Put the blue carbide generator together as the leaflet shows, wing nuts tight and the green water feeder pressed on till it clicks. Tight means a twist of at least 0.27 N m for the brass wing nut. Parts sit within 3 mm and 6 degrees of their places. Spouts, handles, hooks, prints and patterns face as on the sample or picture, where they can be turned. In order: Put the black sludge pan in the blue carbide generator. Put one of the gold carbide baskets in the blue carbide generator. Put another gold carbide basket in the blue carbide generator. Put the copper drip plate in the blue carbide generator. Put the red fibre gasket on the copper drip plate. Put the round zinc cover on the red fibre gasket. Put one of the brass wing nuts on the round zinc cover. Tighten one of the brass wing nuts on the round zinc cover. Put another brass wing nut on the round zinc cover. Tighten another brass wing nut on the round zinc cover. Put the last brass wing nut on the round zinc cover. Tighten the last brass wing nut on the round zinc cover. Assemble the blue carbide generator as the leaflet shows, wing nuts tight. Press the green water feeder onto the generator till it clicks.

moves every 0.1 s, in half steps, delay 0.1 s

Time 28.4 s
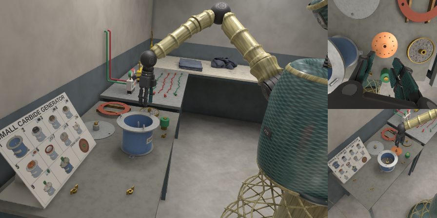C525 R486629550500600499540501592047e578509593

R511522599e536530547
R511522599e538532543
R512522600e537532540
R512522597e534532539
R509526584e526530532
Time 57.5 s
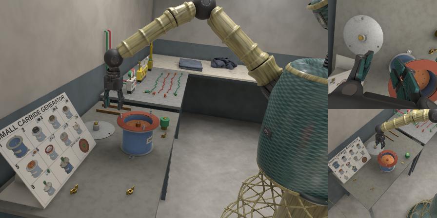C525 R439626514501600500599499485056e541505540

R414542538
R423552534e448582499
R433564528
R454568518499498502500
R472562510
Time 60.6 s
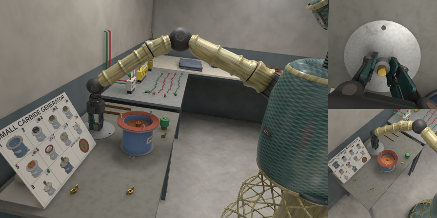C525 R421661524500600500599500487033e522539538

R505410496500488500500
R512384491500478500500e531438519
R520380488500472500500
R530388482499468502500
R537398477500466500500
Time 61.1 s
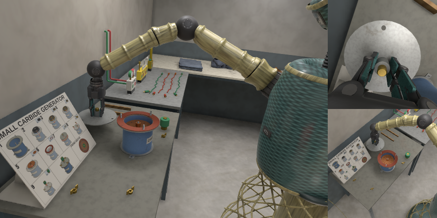C525 R425636522500600500600500509033e531523542

R545406472500464500500e541438520
R551414468500464500500e546442525
R559426466500464500500e544446524
R563432463500466500500
R565440460500466500500
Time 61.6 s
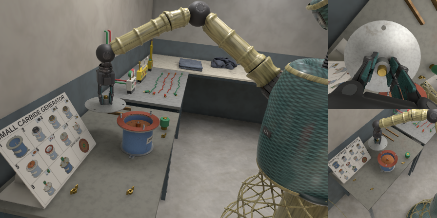C525 R439616514499600500591500542033e543507548

R567446459501464498500
R570450458501464498500
R571452456498464499500e542468523
R574454456498464499500e540472526
R576460455500466500500e540470519
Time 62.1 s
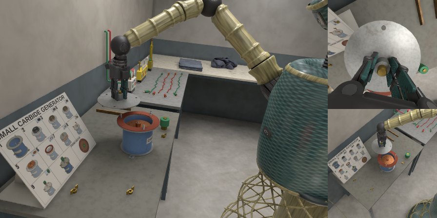C525 R461604502500600500568500573033e555496553

R577470453500468500500
R576484452501470498500
R565504460501474498500
R551524468498478499500e504504509
R534542479498482499500e490516510
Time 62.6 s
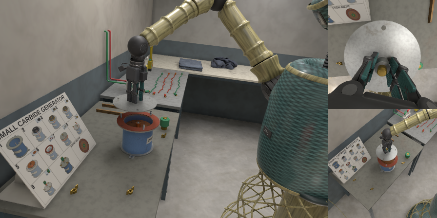C525 R477606492500600500549500587033e562491556

R522552489500484500500e480520503
R510542494500488500500
R505526496
R503506499500498500500
hold
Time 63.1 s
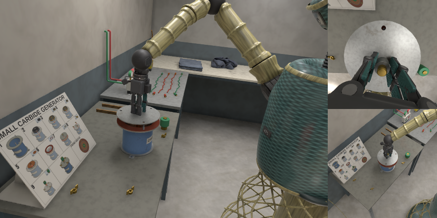C525 R480617491500600500541500591033e558495556

hold
R501490498
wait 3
R504490497
hold
hold
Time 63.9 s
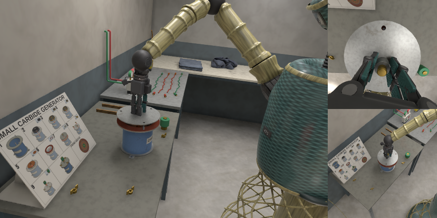C525 R480617491500600500541500591033e558495556

hold
R502498501
R502506501
R501510498
R501508498
R503508499
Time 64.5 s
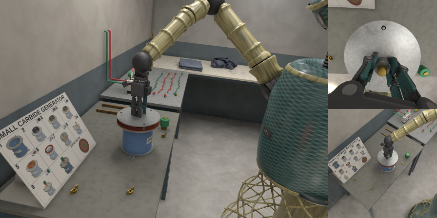C525 R480620491500600500541500591033e556496555

R503506499
R501506498
R501506498e492510502
Re494510506
hold
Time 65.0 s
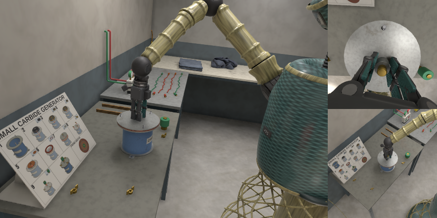C525 R480625491500600500541500591033e555498555

R503492499
hold
R503500499501500498517
hold
hold
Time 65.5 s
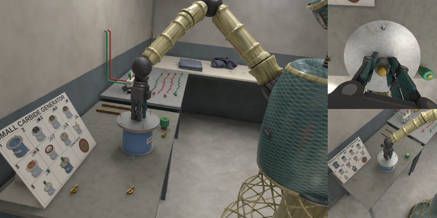C525 R480625491500600500541500591046e554498555

hold
hold
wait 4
R498500499
hold
hold
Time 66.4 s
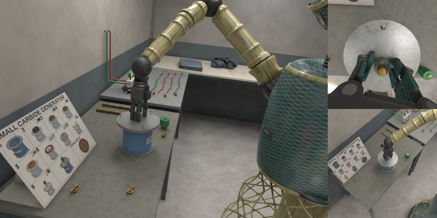C525 R480625491500600500541500591050e554498555

hold
R500484500
R500468500
R503448499
R503432499500498500500e530480512
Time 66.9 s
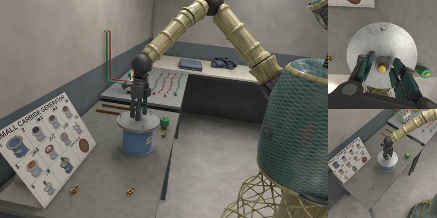C525 R480616491500600500541500591050e557495556

R504420502500490500500e534482521
R508422506500482500500e536484526
R515436510500478500500e534488530
R525460518501478498500e530496532
R533488527501478498500e528504540
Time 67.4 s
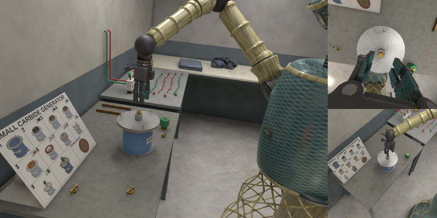C525 R483600494500600500526500597050e567492563

R539508532500474500486e527510546
R543526534500470500500e524518549
R544536533500468500500e519524549
R542542532501466498500e517528548
R540540531501466498500e517528545
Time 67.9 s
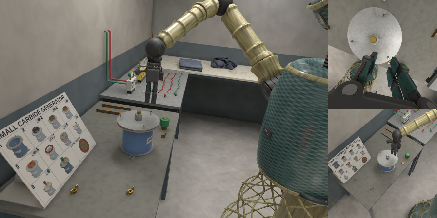C525 R496609504500600500493500600036e573497577

R539540530500466500500e517528545
R539540530500466500500e518530543
R539542530501466498500e516532543
R537544529501466498500e515532540
R533548527500466500500e511532535
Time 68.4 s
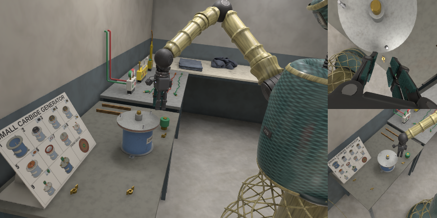C525 R505620512500600500464500593036e578505589

R532552524500464500500e507534533
R529558522502466501500e500536530
R525566520502466501500e494538524
R521576516500466500500e484538517
R515582510500468500500e475538509
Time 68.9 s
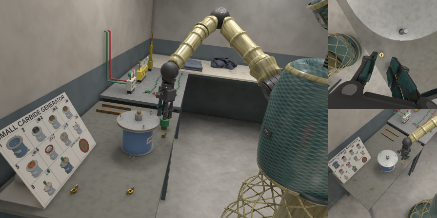C525 R512637518500600500435500576036e577516597

R509578505500476500500e470534502
R504568502500484500500e469528495
R502548501e474520493
R503530499e484514496
R501514498500500500500
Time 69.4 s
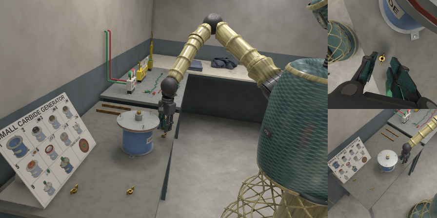C525 R514654519500600500426500567036e569523596

hold
hold
hold
R503512499
R502526501
R502538501500498500500
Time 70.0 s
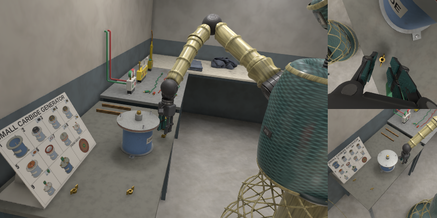C525 R514656519500600500426500567036e568524595

R501540498e478520495
R501532498
R500522500
R500510500
hold
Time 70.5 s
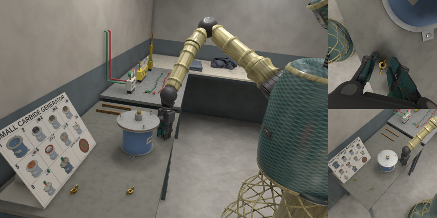C525 R514664519500600500425500566036e564527594

hold
R500504500500500500464
hold
hold
hold
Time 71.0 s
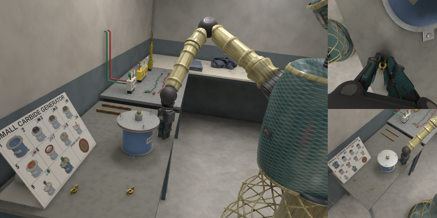C525 R514664519500600500425500566013e564527594

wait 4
R500490500
R500472500
R499448497e528480511
R497426496e537474511
R496410495e541466508
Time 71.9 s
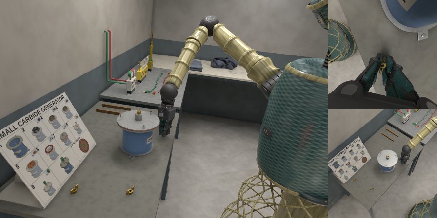C525 R514656519500600500425500566013e570523596

R489402492e540464506
R480400487e530464498
R471400482e519464490
R458406477e504466480
R449418473e491470470
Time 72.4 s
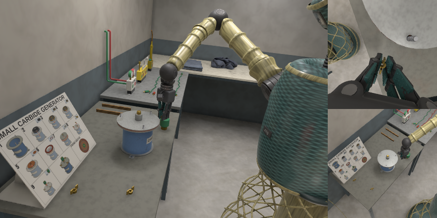C525 R508629516500600500425500566013e577513595

R445432471e480474465
R448450470e475480466
R457476475e472490471
R468496483e476498478
R482512491e483504489
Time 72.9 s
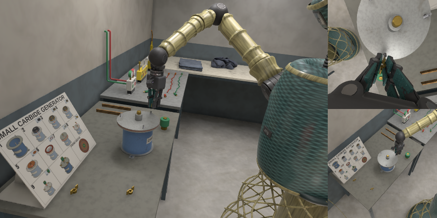C525 R495616508501600500425501566013e571508586

R493520496e488506496
Re494504499
R501504498
hold
hold
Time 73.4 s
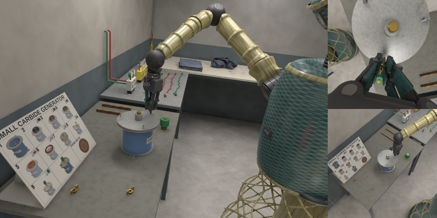C525 R494619508500600500425500566013e569509586

R503506499
R504512497
R502516496
R501516498
R500514500
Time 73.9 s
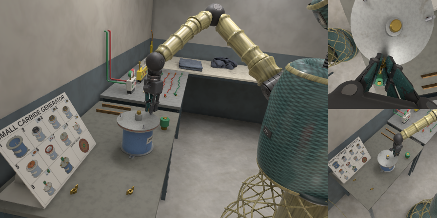C525 R494622507500600500425500566013e568510585

R501518498
R501516498500502500500
R501514498
hold
hold
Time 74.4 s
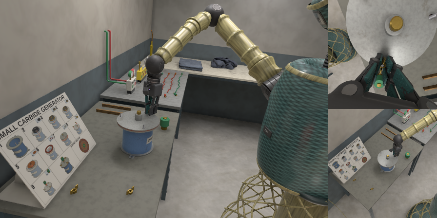C525 R494625507500600500425500567013e566510584

R503508499500532500500e499494493
R503508499500560500511e500482484
R502504496500544500500e500486487
R501500498501516498500
R497482501507500490500
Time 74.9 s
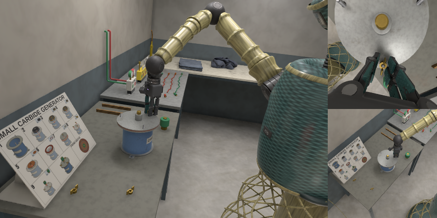C525 R494625507501600500448500585024e566508582

R498466499512494482500
R507470490515492476500
R518480487515492476476
R522488489517492477500e469490456
R524492490518492475500
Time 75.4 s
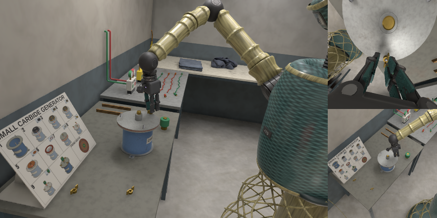C525 R497618505522596516441500581000e560504571

R525498486518492475500
R521504486517492477500
R512510491518492475500
R500516496517494477500
R473512495509500487500
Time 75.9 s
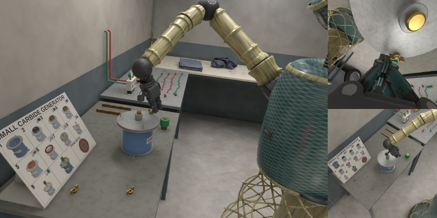C525 R500620503540586533436500577000e550503555

R454504498505508496500e469522477
R447502522502512501500
R455502546500514500500
R481500556500514500500
R505500555501512503500e521504541
